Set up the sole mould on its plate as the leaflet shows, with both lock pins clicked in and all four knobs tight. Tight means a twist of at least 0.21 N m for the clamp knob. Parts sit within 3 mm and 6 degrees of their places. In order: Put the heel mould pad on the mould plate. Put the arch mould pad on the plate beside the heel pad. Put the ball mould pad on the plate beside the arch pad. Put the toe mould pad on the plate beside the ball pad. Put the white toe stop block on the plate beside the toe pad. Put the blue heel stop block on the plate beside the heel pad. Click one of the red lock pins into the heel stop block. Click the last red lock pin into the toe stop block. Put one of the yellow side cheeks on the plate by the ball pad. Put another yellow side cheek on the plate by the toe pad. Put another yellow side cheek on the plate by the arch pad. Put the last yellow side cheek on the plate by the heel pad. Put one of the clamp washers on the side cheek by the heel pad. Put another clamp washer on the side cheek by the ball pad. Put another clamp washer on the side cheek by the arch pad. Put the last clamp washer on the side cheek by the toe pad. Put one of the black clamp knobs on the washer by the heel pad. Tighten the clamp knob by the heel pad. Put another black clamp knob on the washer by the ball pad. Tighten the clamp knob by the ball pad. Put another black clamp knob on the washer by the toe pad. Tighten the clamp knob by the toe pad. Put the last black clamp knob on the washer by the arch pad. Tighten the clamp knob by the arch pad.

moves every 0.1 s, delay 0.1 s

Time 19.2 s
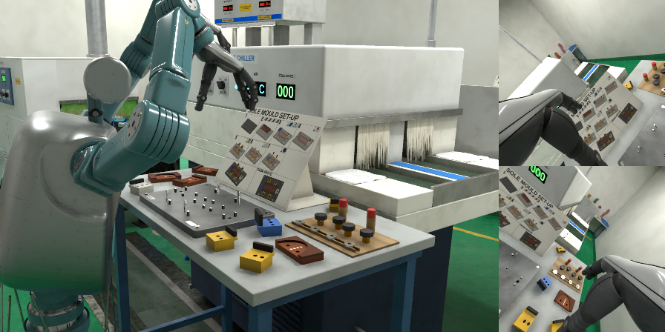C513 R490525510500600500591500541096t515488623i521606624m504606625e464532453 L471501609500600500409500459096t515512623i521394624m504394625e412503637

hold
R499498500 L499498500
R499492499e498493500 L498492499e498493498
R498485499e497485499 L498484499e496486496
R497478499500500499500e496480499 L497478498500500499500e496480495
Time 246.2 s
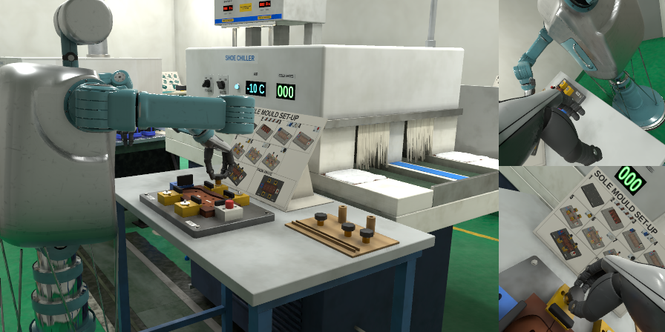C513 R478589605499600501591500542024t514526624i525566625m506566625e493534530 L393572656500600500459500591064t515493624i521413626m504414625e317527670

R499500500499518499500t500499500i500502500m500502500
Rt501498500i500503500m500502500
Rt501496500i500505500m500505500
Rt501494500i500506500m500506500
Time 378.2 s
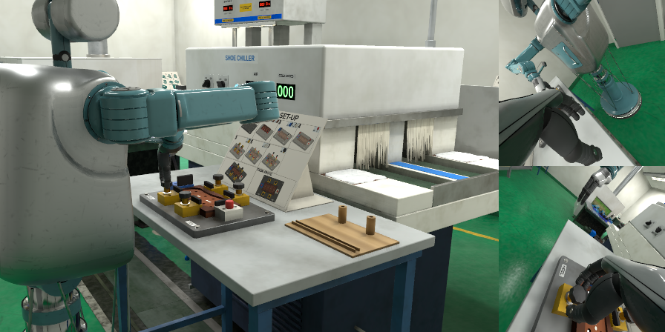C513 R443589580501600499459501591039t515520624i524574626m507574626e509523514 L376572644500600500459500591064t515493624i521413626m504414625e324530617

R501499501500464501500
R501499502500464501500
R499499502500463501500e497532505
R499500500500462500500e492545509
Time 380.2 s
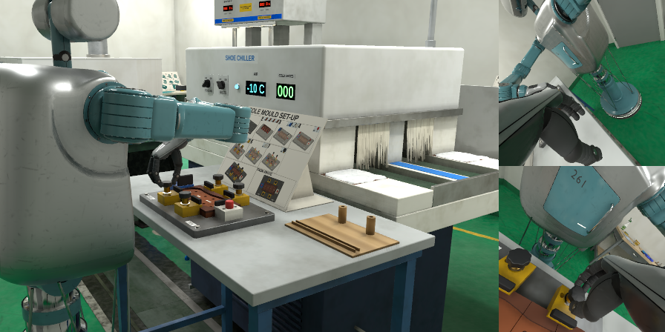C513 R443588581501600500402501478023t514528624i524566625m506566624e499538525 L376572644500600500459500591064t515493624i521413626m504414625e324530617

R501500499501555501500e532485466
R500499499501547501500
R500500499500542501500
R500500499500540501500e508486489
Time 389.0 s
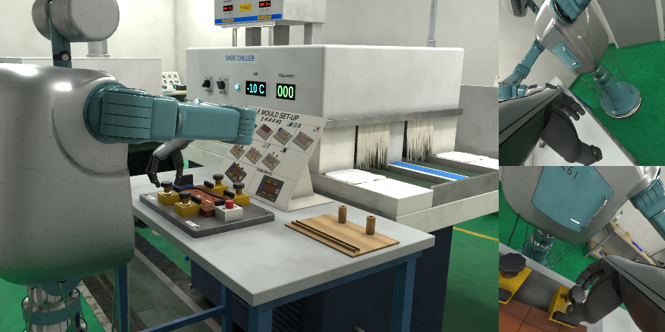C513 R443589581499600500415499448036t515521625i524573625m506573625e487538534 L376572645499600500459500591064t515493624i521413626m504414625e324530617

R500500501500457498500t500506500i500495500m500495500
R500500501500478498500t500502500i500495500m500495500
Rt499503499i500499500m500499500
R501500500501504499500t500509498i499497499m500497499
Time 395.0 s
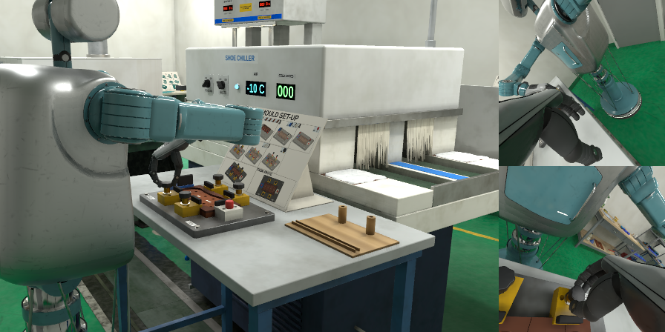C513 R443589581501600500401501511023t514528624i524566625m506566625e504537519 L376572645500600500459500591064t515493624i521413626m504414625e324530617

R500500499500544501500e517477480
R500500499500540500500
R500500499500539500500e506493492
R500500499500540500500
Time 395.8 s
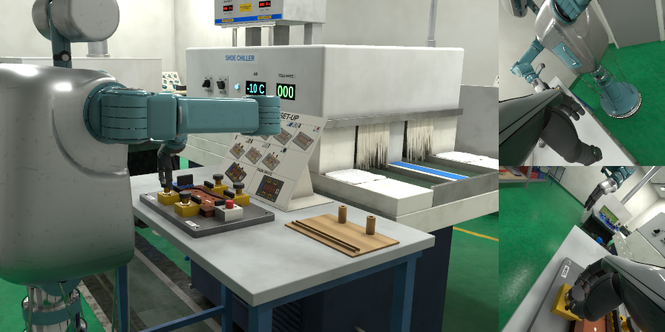C513 R443589580500600499482501598023t514528624i524567625m506566625e507534516 L376572645500600500459500591064t515493624i521413626m504414625e324530617

R499500500500560499500t504515496
R499500500500561499500t502507499i499496499m500497499e458513539
R499500500500561499500t499500500i500501500m500501500e455498539
R499500500500544498500t500499500e466492528
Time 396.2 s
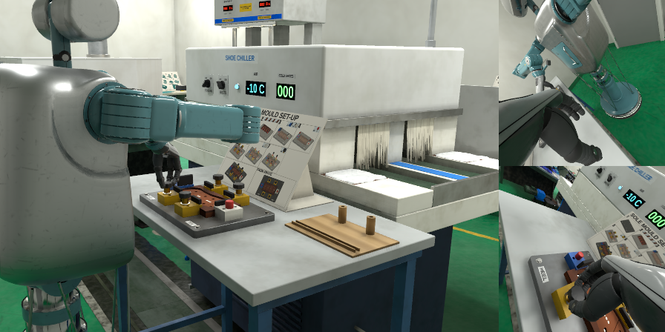C513 R443589580498600500563501577024t514527624i524567625m506566624e491538531 L377572644500600500459500591064t515493624i521413626m504414625e324530617

R499500500500520498500t500499500i500502500m500502500
Rt501498500i500502500m500502500
Rt501496500i500504500m500504500
Rt501495500i500505500m500505500
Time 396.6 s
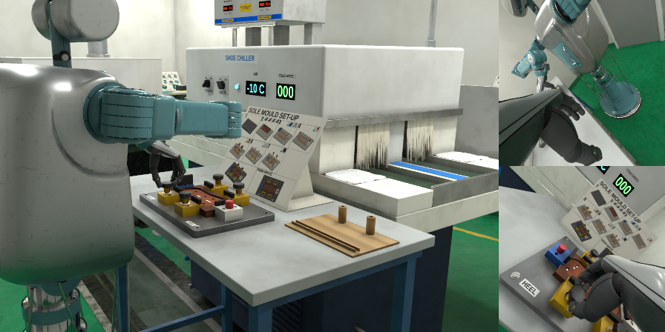C513 R442589580499600500583500556028t514526624i524569625m506569625e487537534 L377572644500600500459500591064t515493624i521413626m504414625e324530617

Rt501495500
hold
R501500500500483500500e512481494
R501500500500459500500
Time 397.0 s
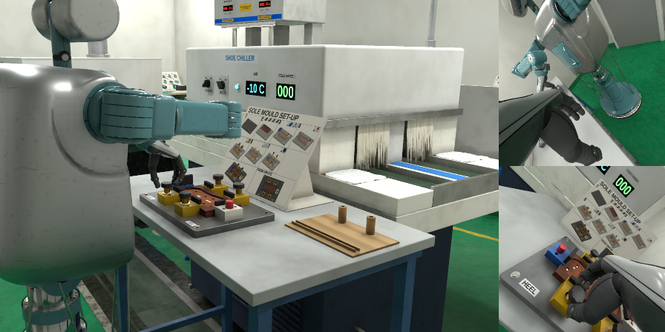C513 R442589580500600500581500558038t515521624i524574625m506574625e489534533 L376572644500600500459500591064t515493624i521413626m504414625e324530617

R501499499500445500500
R501500499500441500500
R501500500500441500500
R501500500500442500500e527488467
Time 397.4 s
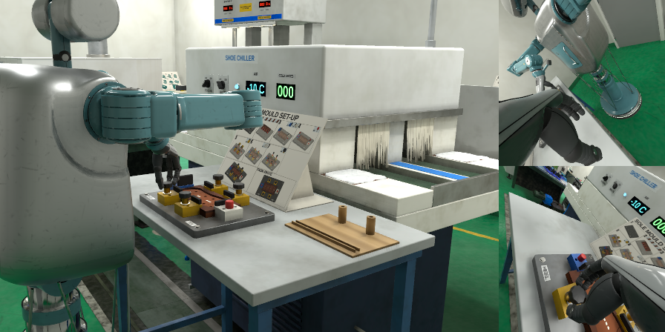C513 R443589580501600499517500599038t515520624i524574625m506574625e504529520 L377572644500600500459500591064t515493624i521413626m504414625e324530617

R500499500500448501500
R501499500500456501500
R501499501500461501500
R501499501500463501500
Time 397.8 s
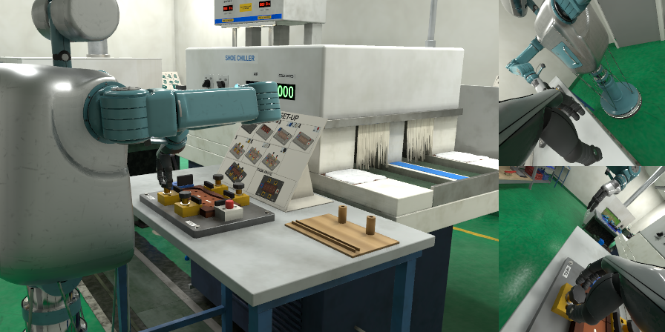C513 R443589580501600499448501585038t515520624i524574625m506574625e509523514 L376572644500600500459500591064t515493624i521413626m504414625e324530617

R501499501501464501500
R500500501501464501500e497531505
R499500501500461500500e491545509
R500501500499453500500
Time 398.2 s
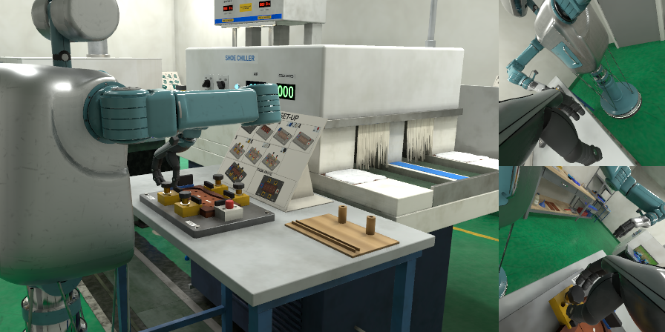C513 R443589580500600500412500548038t515520624i524574625m506574625e507534516 L376572644500600500459500591064t515493624i521413626m504414625e324530617

R500500500500445500500
R499500501500441500500
R499500501500441499500t500503500i500497500m500498500
R499501500500441499500t500505500i500495500m500492500
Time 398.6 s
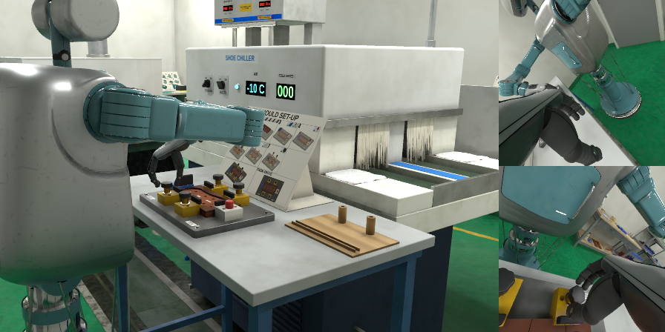C513 R443589581499600500404499471038t515520624i524574625m506574625e492539530 L376572644499600500459500591064t515493624i521413626m504414625e324530617

R500500500500445499500m500491500
R500500500500463499500t500504500i499495500m500496500e469489520
R500500500500483498500t500503500i499495500m500497500
R501500500501497498500t500499500i500499500m500501500
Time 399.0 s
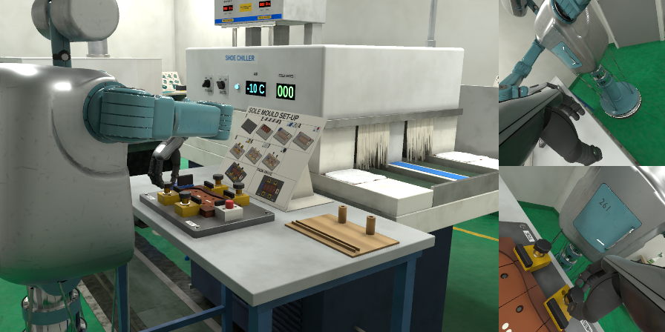C513 R442589581498600500441499419028t515524624i524568625m506566625e479536539 L376572645500600500459500591064t515493624i521413626m504414625e324530617

R501500500501509499500t501506499i500498499m500497499
R501500500500528499500t501512497i499496498m500495498
R501500500500544499500t501513497i499495498m500494498
R501500500500552500500t501512497i499495499m500494498
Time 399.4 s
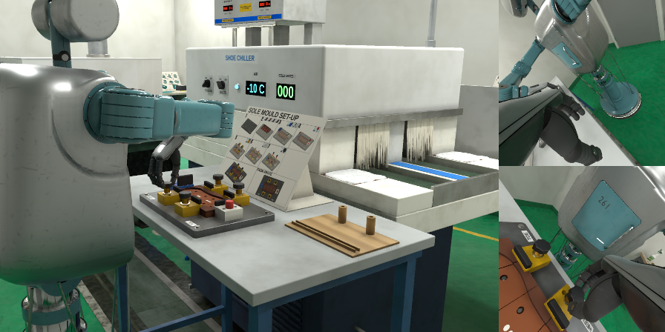C513 R442589581500600500423500436025t515526624i524567625m506566625e488538533 L376572645500600500459500591064t515493624i521413626m504414625e324530617

R501500500500554501500t502513497i499494499m500493498e542503464
R501500500500555501500t502515496i499493498m500492497
R501500500500554500500
R501500499500550500500t502517496i499491498m499490497
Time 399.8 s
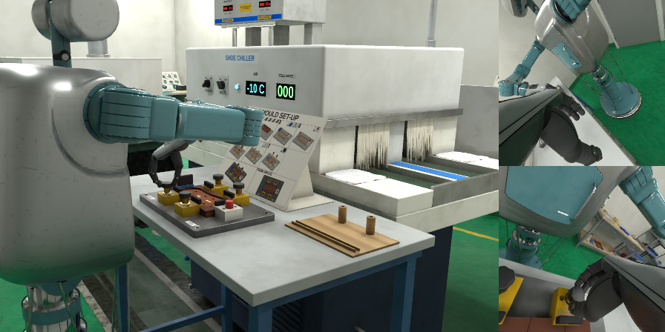C513 R443589581501600500400501509024t514527624i524566625m507566625e504538519 L376572644500600500459500591064t515493624i521413626m504414625e324530617

R501500499501546501500e520483477
R501500499501544501500
R500501499500542500500e507498490
R500501499500538500500e501520494
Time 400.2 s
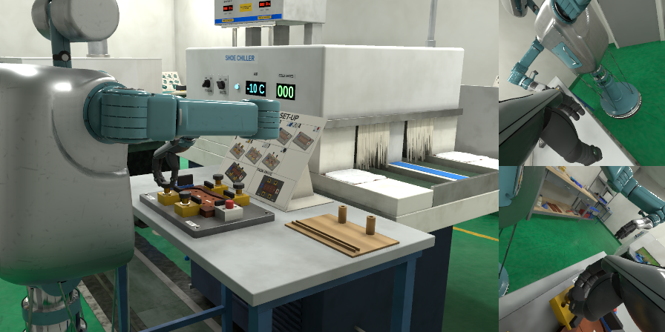C513 R443589580501600500427500569023t514528624i524566625m506566625e510534512 L376572644500600500459500591064t515493624i521413626m504414625e324530617

R501500500500524500500t505516495m500489496
hold
R501500500500502500500
hold
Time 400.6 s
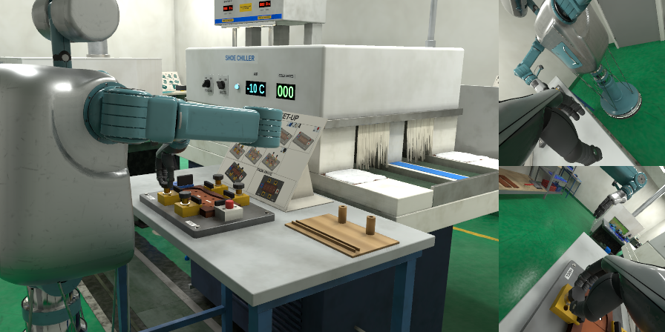C513 R443589580500600500449500586023t513528624i524566625m506566625e510538512 L376572645500600500459500591064t515493624i521413626m504414625e324530617

hold
R500500500500513499500t507521494i498490497m499487495
R500500499500526499500t508532487i497484494m499482492
R500500499500532500500t508533486i497483494m499481491
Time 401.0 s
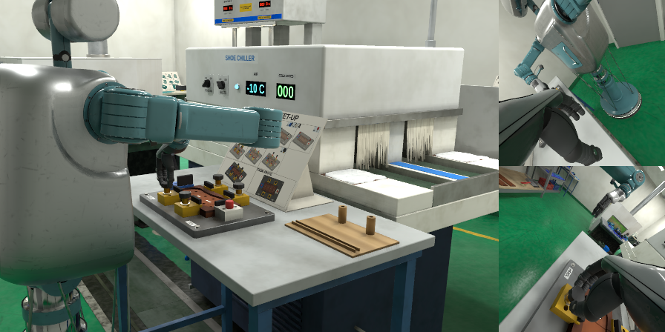C513 R443589580500600500460500592023t513528624i524566625m506566625e509539512 L376572645500600500459500591064t515493624i521413626m504414625e324530617

R500500500500533500500t508534486i497481494m499479491
R500500500500534500500
R501500500500533500500
R501500499500533499500t511535485
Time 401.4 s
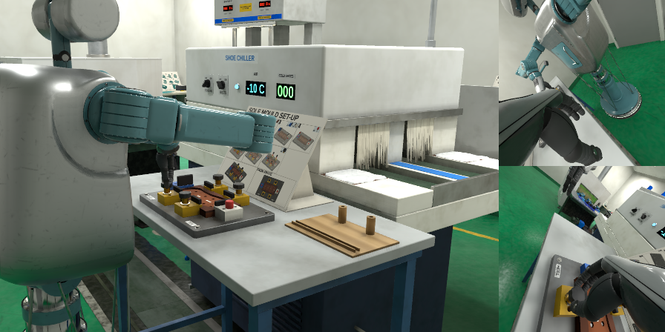C513 R442589580500600500506500600021t511528624i524564625m505565625e503543518 L376572645500600500459500591064t515493624i521413626m504414625e324530617

R501501499500533499500
R501501499500533500500
R501500499499531500500t515535485e478500520
R502500498499521499500
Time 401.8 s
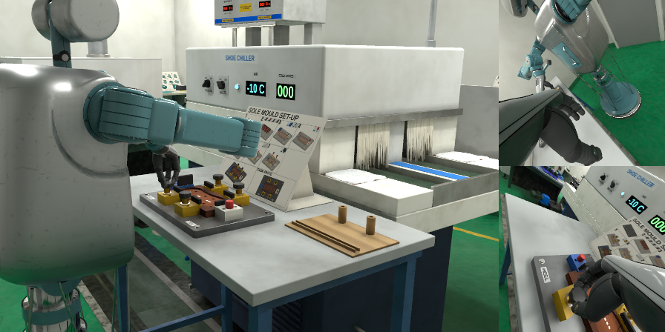C513 R442589581499600501550500587020t507529623i524563625m506566625e494546526 L376572645500600500459500591064t515493624i521413626m504414625e324530617

R502500498t519535485m499478490
hold
Rt520535484
Rt515527490i497488495m502485493
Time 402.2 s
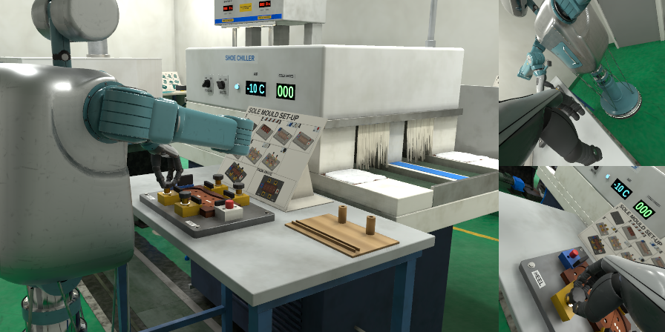C513 R442589581500600501560499580019t507529623i525563625m503564625e493545528 L376572645500600500459500591064t515493624i521413626m504414625e324530617

Rt505509498i499496499m502495498
Rt500499500i499500500m501501500
Rt499498500i499501500m500501500
Rt500498500i499501500m499502500
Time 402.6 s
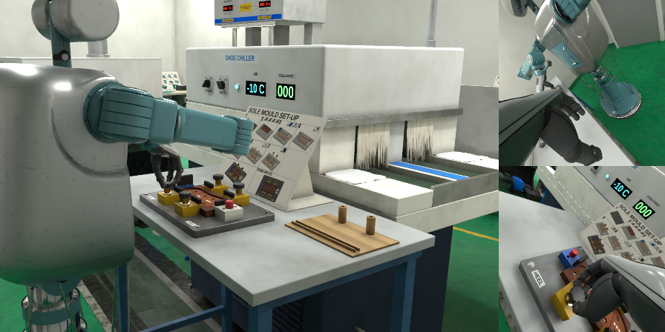C513 R442589581500600501560499580022t507528623i526565625m504566626e493545528 L376572645500600500459500591064t515493624i521413626m504414625e324530617

Rt500498500i499501500m500502500
Rt502494500i499504500m500506500
Rt505490501i500511500m501510500
Rt506492501i499512499m502508500
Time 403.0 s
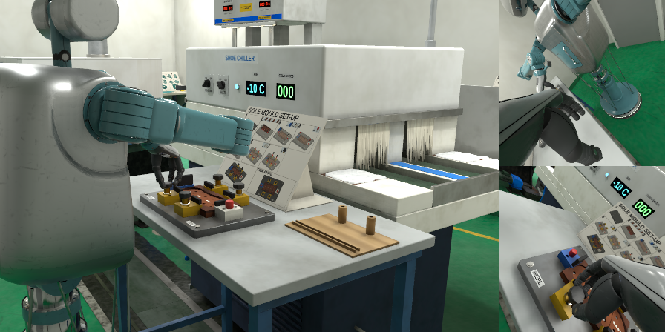C513 R443589580500600500561500579030t507524623i524568626m504570626e493545528 L376572644500600500459500591064t515493624i521413626m504414625e324530617

Rt506495501i499507500
Ri499501500
Rm501500500
R500499500t501500500e501496501
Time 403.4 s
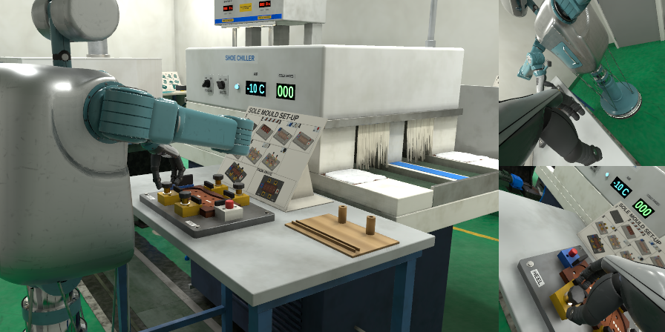C513 R443589580500600500561500580044t514517624i524577625m506576626e493545528 L376572644500600500459500591064t515493624i521413626m504414625e324530617

R500490500e502486503
R500479500t501498500i500502500m500502500e503473505
R500466500t501492500i500508500m500508500e503457505
R503459498t501487500i500513500m500513500e505445501
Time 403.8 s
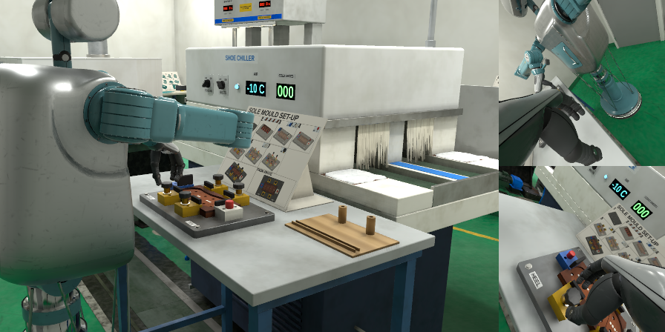C513 R443583580500600500561500580046t515516624i524577625m506577626e494535530 L376572644500600500459500591064t515493624i521413626m504414625e324530617

R515462491t500483500i500517500m500517500e513445489
R530471483t500483500i500516500m500516500e525463474
R541483477e534483462
R546492474
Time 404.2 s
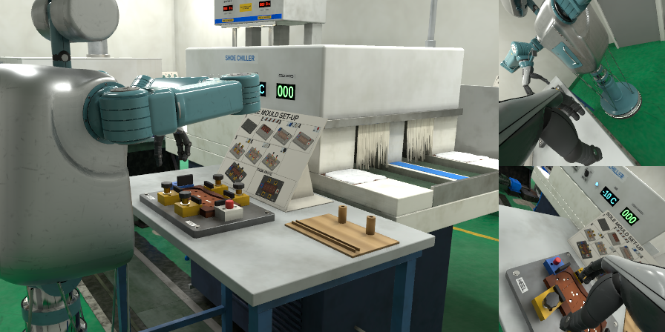C513 R451569576500600500561500580084t515497625i524597626m506596626e503518520 L376572645500600500459500591064t515493624i521413626m504414625e324530617

R547498473t500499500
R547500473
R547500473499499500500
R547500474
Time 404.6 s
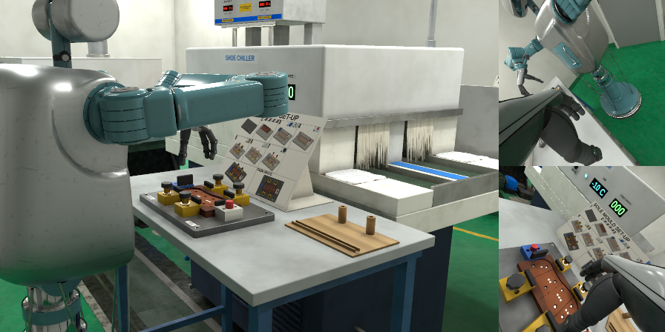C513 R471568565500600500560500580090t515494625i524599626m506599626e517520498 L376572645500600500459500591064t515493624i521413626m504414625e324530617

R546500473
R545500472
R544500469500500500500
R541500466
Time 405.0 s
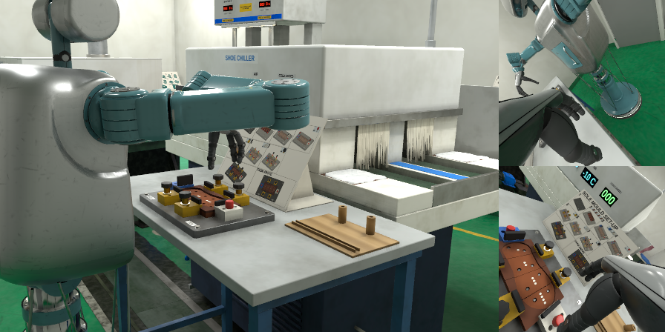C513 R491568553500600500560500580090t515494625i524599626m506599626e522523472 L376572645500600500459500591064t515493624i521413626m504414625e324530617

R537500462
R533500458
R528500455
R525500453500499500500
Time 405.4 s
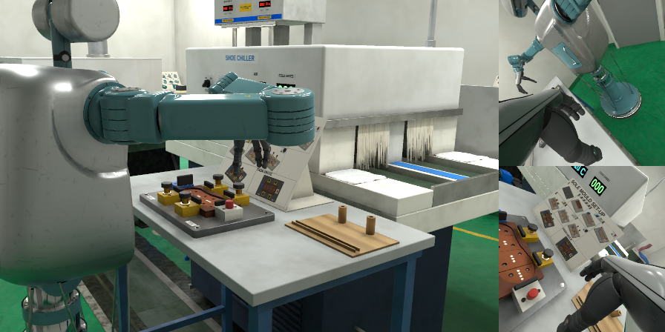C513 R507568537500600500560500580090t515494625i524599626m506599626e518525445 L376572644500600500459500591064t515493624i521413626m504414625e324530617

R523500452
R522500451
R522501451
R522501451e460504457
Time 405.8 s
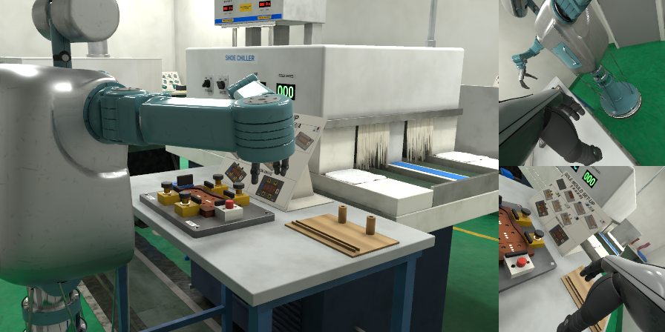C513 R517568516500600500559500581090t515494625i524599626m506599626e504526421 L376572644500600500459500591064t515493624i521413626m504414625e324530617

R522501452e460507463
R520503456
R515508467
R510512479
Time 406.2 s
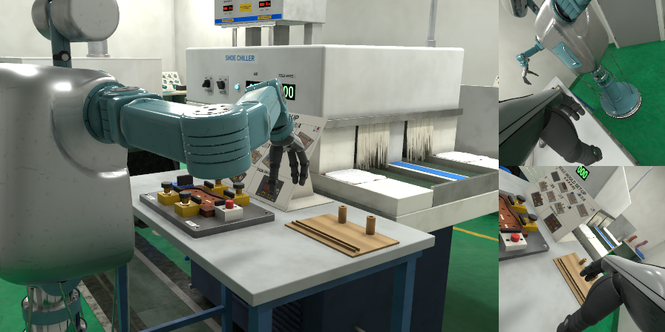C513 R526569497500600501559500581090t515494625i524599626m506599626e489528408 L376572644500600500459500591064t515493624i521413626m504414625e324530617

R505509490
R502504497
hold
hold
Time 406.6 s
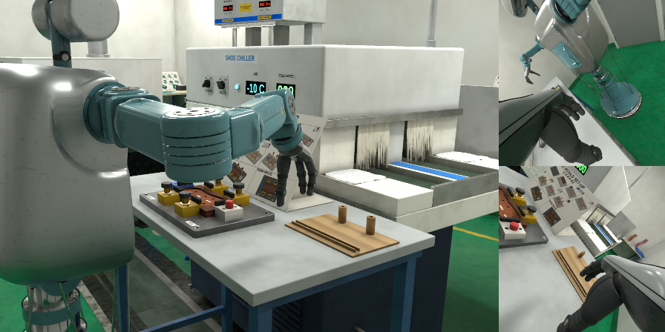C513 R528572494500600500559500581090t515494625i524599626m506599626e487528407 L376572644500600500459500591064t515493624i521413626m504414625e324530617

hold
hold
hold
hold
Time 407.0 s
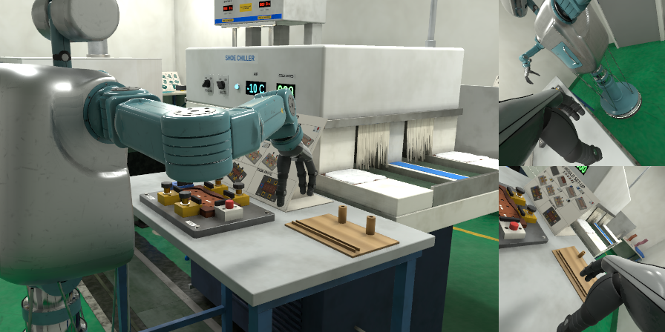C513 R528572494500600500559500581090t515494625i524599626m506599626e487528407 L376572644500600500459500591064t515493624i521413626m504414625e324530617

hold
hold
hold
hold
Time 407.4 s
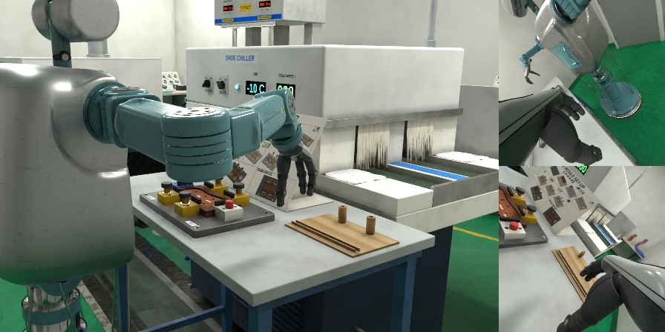C513 R528572494500600500559500581090t515494625i524599626m506599626e487528407 L376572644500600500459500591064t515493624i521413626m504414625e324530617

done
